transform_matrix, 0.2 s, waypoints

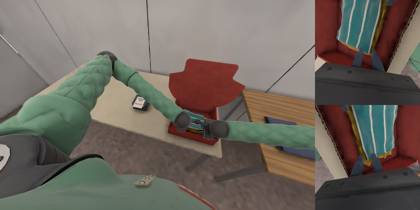R 547 -162 75, 45 12 -88, 89 0 46, 26. L 547 -35 75, 45 -12 -88, -89 0 -45, 26. Base. Head 17 49. Camera 139 21 712, 62 20 -76, 29 -96 0
right matrix: -0.051 0.890 0.452 0.547 0.993 -0.004 0.121 -0.162 0.109 0.455 -0.884 0.075; gripper: 0.026
left matrix: -0.053 -0.891 0.452 0.547 -0.993 -0.001 -0.119 -0.035 0.106 -0.455 -0.884 0.075; gripper: 0.026
base: 0.000 0.000 0.000
head: 0.299 0.849

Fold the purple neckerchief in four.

right matrix: -0.048 0.903 0.427 0.539 0.992 -0.005 0.122 -0.163 0.113 0.430 -0.896 0.101
left matrix: -0.050 -0.903 0.427 0.539 -0.993 -0.001 -0.117 -0.033 0.106 -0.430 -0.897 0.102
head: 0.297 0.849
